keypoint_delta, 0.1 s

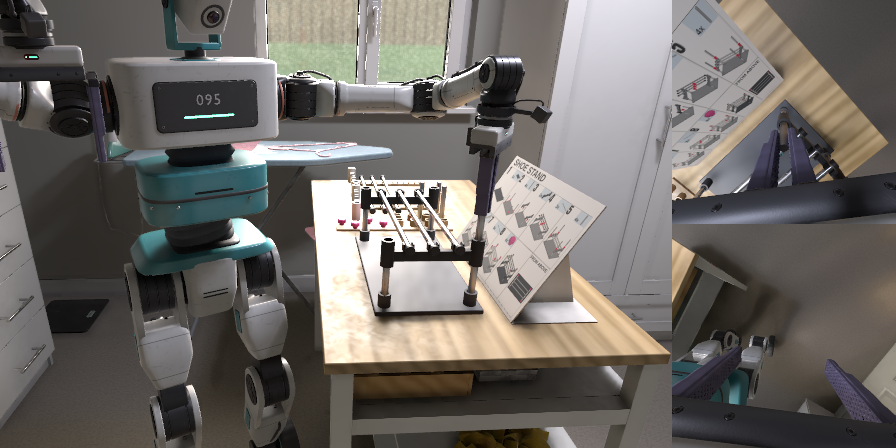R -442 188 746, 0 100 0, -88 0 -47, 128. L 300 318 914, 0 100 0, -53 0 -85, 14. Base. Camera 553, 1 36 93, 100 -2 0

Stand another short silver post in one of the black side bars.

R502499499499501501499500501 L500500500488500481512500519 B500500500
